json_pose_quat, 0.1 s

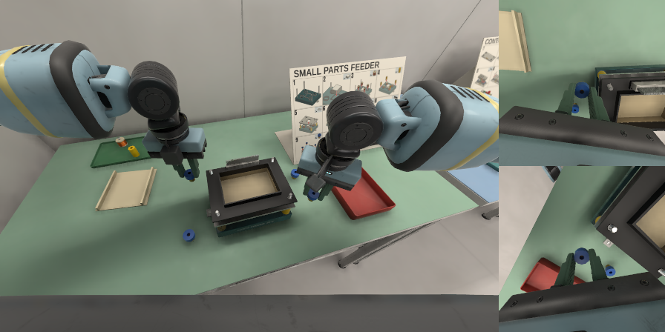R 414 -161 971, 1 0 -100, 42 91 0, 26. L 457 151 1000, 1 0 -100, -2 -100 0, 25. Base. Head 0 49. Camera 180 0 1337, 66 0 -75, 0 -100 0
{"right": {"position": [0.414, -0.161, 0.971], "rotation": [0.003, 0.216, 0.976, 0.001], "gripper": 0.026}, "left": {"position": [0.457, 0.151, 1.000], "rotation": [0.002, -1.000, 0.008, -0.006], "gripper": 0.025}, "base": [0.000, 0.000, 0.000], "head": [-0.001, 0.849]}

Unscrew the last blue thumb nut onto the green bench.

{"right": {"position": [0.418, -0.174, 0.932], "rotation": [0.003, 0.397, 0.918, 0.000], "gripper": 0.013}, "left": {"position": [0.451, 0.171, 0.957], "rotation": [0.004, -0.979, 0.205, -0.007], "gripper": 0.014}}
